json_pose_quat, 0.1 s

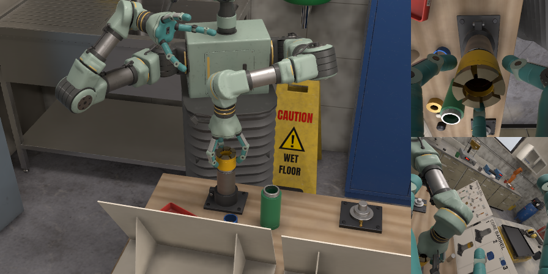R 380 -132 518, 67 74 -7, 74 -66 11, 142, tips 0 -82 147, 71 41 147, -71 41 147. L 443 -55 170, 0 1 -100, -98 -17 0, 63, tips 0 40 146, 35 -20 147, -34 -20 147. Camera 1808 -210 1151, -83 6 -55, 9 100 -2
{"right": {"position": [0.380, -0.132, 0.518], "rotation": [0.243, -0.651, -0.334, -0.637], "gripper": 0.142, "thumb": [0.000, -0.082, 0.147], "index": [0.071, 0.041, 0.147], "middle": [-0.071, 0.041, 0.147]}, "left": {"position": [0.443, -0.055, 0.170], "rotation": [0.003, -0.766, 0.643, 0.004], "gripper": 0.063, "thumb": [0.000, 0.040, 0.146], "index": [0.035, -0.020, 0.147], "middle": [-0.034, -0.020, 0.147]}}

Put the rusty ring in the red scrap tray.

{"left": {"position": [0.444, -0.054, 0.171], "rotation": [0.003, -0.761, 0.649, 0.004], "index": [0.035, -0.019, 0.147]}}
